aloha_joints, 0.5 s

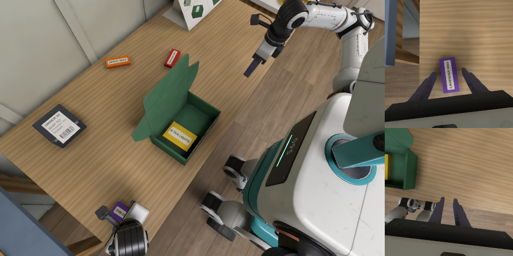R joints 96 78 -77 130 98 -100 52, 349 -319 160, 11 0 -99, 0 -100 0, 28. L joints 86 85 -98 125 67 -66 49, 420 378 23, 33 3 -94, 8 -100 0, 83. Torso joints 285. Base. Camera 299 260 743, 15 -37 -92, -82 -56 9
[1.495, 1.482, -1.719, 2.178, 1.173, -1.159, 0.864, 0.65, 1.677, 1.365, -1.347, 2.264, 1.715, -1.739, 0.908, 0.22, 0.285, 0.000, 0.000, 0.000]

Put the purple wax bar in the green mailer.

[1.479, 1.479, -1.726, 2.174, 1.155, -1.139, 0.870, 0.34, 1.677, 1.365, -1.347, 2.264, 1.715, -1.740, 0.908, 0.22, 0.285, 0.000, 0.000, 0.000]
